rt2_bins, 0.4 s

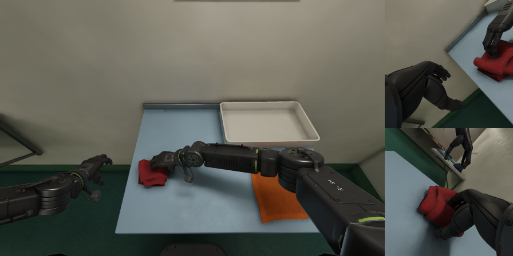R 423 123 25, 3 25 -97, 15 96 25, 64, tips 13 1 105, 18 78 105, 4 77 105, -10 78 102, -23 79 90. L 378 310 102, 17 -2 -98, -98 7 -17, 60, tips 13 -3 104, 18 -76 105, 3 -76 105, -11 -75 103, -22 -75 92. Base. Head 0 52. Camera 129 2 674, 62 0 -78, 0 -100 0

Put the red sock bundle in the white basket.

0 128 127 128 128 127 128 52 128 128 128 128 128 128 128 128 128 128 128 128 128 128 128 128 128 128 128 128 128 65 128 128 128 128 128 128 128 128 128 128 128 128 128 128 128 128 128 128 128 128
